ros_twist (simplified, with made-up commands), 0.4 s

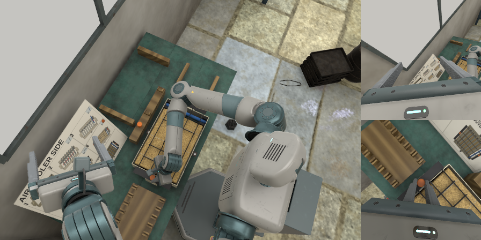R 426 75 88, 26 21 -94, 61 -79 0, 26. L 576 200 817, 66 -44 -61, -69 -68 -24, 128. Base. Camera 308 267 1460, 8 -36 -93, -92 -39 7

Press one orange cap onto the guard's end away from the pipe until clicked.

right_twist: {linear: {x: 0.002, y: 0.002, z: -0.034}, angular: {x: 0.00, y: 0.00, z: 0.00}}
right_gripper: {position: 0.000}
left_twist: {linear: {x: -0.001, y: 0.000, z: 0.000}, angular: {x: 0.00, y: 0.00, z: 0.00}}
left_gripper: {position: 0.128}
cmd_vel: {linear: {x: 0.000, y: 0.000}, angular: {z: 0.000}}
